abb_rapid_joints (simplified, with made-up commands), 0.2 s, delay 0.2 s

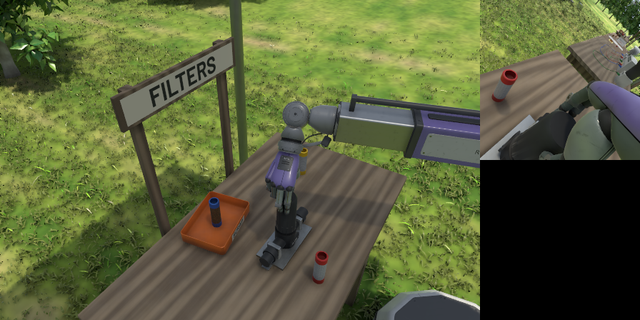R joints -10 92 148 37 -88 -84, 646 221 1027, 0 0 -100, -7 100 0, 49, tips 15 15 122, 24 79 123, 6 79 123, -8 31 76, -17 31 67. Torso joints 703. Base. Camera 444 841 1688, 38 -69 -62, -89 -44 -5
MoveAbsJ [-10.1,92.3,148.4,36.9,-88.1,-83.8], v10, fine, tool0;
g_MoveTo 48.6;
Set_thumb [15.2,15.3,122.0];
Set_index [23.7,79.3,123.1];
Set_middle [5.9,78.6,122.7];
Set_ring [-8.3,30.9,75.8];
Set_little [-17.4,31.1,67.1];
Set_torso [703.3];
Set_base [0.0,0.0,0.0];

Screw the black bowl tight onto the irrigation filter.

MoveAbsJ [-12.8,92.6,74.6,25.3,-64.8,-45.5], v1500, fine, tool0;
g_MoveTo 33.6;
Set_thumb [18.2,48.3,112.0];
Set_index [22.7,61.3,121.1];
Set_middle [5.9,60.6,117.7];
Set_ring [-8.4,29.3,70.1];
Set_little [-15.4,29.7,60.6];
Set_base [0.2,0.2,0.0];
